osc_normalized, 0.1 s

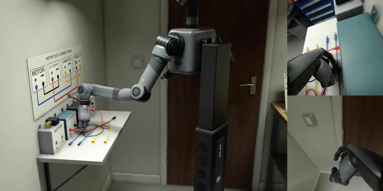R 466 -299 1114, 56 34 -76, 37 -92 -14, 11, tips 18 27 108, 26 65 109, 6 44 75, -13 40 67. L 494 485 964, 41 -15 -90, 74 -52 42, 0, tips 16 -38 107, 25 -54 109, 6 -44 71, -13 -41 63. Base. Camera -850 1543 1611, 61 -75 -27, -78 -63 -1

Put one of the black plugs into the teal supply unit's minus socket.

[0.000, 0.000, 0.000, 0.000, 0.000, 0.000, 0.77, 0.000, 0.000, 0.000, 0.000, 0.000, 0.000, 0.000, 0.000, 0.000, 0.000, 0.000, 0.000, -0.003, -0.001, 0.001, 0.000, 0.000, 0.000, 1.00, 0.000, 0.000, 0.000, 0.000, 0.000, 0.000, 0.000, 0.000, 0.000, 0.000, 0.000, 0.000, 0.000, 0.000, 0.000]
